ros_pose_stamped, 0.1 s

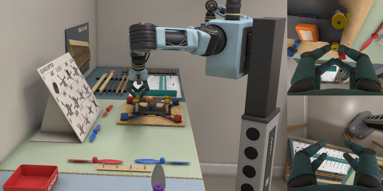R 326 -424 254, 0 0 -100, -70 71 0, 42, tips 19 -29 131, 19 29 131, -19 29 131, -19 -29 131. L 408 177 87, 20 -29 -93, 81 58 -1, 14, tips 19 15 129, 19 -16 131, -19 -5 127, -19 4 127. Base. Camera -486 1550 509, 51 -82 -26, -84 -54 2
right_pose: {position: {x: 0.3258, y: -0.4236, z: 0.2541}, orientation: {x: -0.379, y: 0.925, z: 0.000, w: 0.001}}
right_gripper: {position: 0.0420}
right_thumb: {thumb_x: 0.0186, thumb_y: -0.0292, thumb_z: 0.1306}
right_index: {index_x: 0.0186, index_y: 0.0290, index_z: 0.1314}
right_middle: {middle_x: -0.0186, middle_y: 0.0290, middle_z: 0.1314}
right_ring: {ring_x: -0.0186, ring_y: -0.0290, ring_z: 0.1314}
left_pose: {position: {x: 0.4082, y: 0.1775, z: 0.0874}, orientation: {x: 0.448, y: 0.876, z: -0.085, w: 0.159}}
left_gripper: {position: 0.0140}
left_thumb: {thumb_x: 0.0191, thumb_y: 0.0145, thumb_z: 0.1291}
left_index: {index_x: 0.0186, index_y: -0.0157, index_z: 0.1306}
left_middle: {middle_x: -0.0186, middle_y: -0.0049, middle_z: 0.1269}
left_ring: {ring_x: -0.0186, ring_y: 0.0043, ring_z: 0.1265}
base: {forward: 0.0000, left: 0.0000, turn_left: 0.000}

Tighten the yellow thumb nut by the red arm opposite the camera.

right_pose: {position: {x: 0.3255, y: -0.4233, z: 0.2542}, orientation: {x: -0.379, y: 0.925, z: 0.000, w: 0.001}}
right_thumb: {thumb_x: 0.0186, thumb_y: -0.0299, thumb_z: 0.1312}
right_index: {index_x: 0.0186, index_y: 0.0293, index_z: 0.1314}
right_middle: {middle_x: -0.0186, middle_y: 0.0293, middle_z: 0.1314}
right_ring: {ring_x: -0.0186, ring_y: -0.0293, ring_z: 0.1314}
left_pose: {position: {x: 0.4029, y: 0.1757, z: 0.0881}, orientation: {x: 0.597, y: 0.781, z: -0.112, w: 0.143}}
left_gripper: {position: 0.0000}
left_thumb: {thumb_x: 0.0189, thumb_y: -0.0155, thumb_z: 0.1111}
left_index: {index_x: 0.0186, index_y: 0.0302, index_z: 0.0926}
left_middle: {middle_x: -0.0186, middle_y: 0.0291, middle_z: 0.0969}
left_ring: {ring_x: -0.0186, ring_y: -0.0296, ring_z: 0.0969}
base: {forward: -0.0001, left: 0.0000, turn_left: 0.000}
